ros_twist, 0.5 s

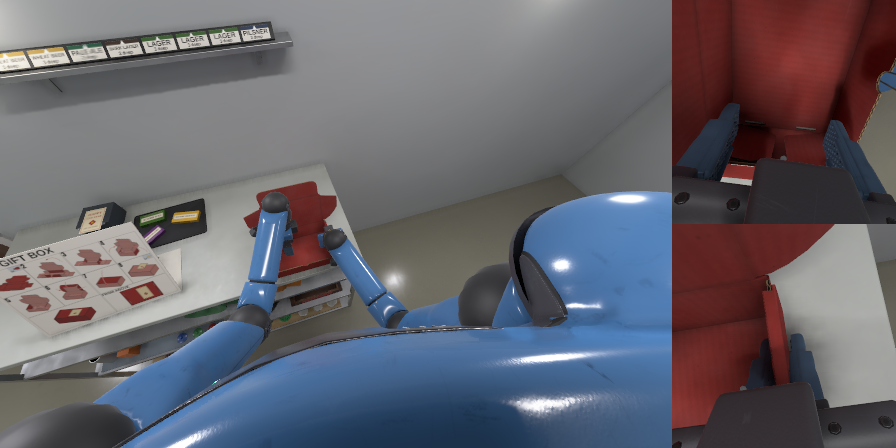R 541 -124 30, 57 -3 -82, 0 -100 4, 14. L 514 37 109, -1 3 -100, -100 5 1, 80. Base. Head -17 58. Camera 92 -20 846, 51 -16 -84, -29 -96 0

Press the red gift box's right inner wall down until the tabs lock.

right_twist: {linear: {x: 0.000, y: 0.000, z: 0.000}, angular: {x: 0.00, y: 0.00, z: 0.00}}
right_gripper: {position: 0.010}
left_twist: {linear: {x: -0.018, y: 0.059, z: -0.028}, angular: {x: -0.04, y: -0.03, z: 0.10}}
left_gripper: {position: 0.072}
cmd_vel: {linear: {x: 0.000, y: 0.000}, angular: {z: 0.000}}
head: {pan: 0.00, tilt: 0.00}
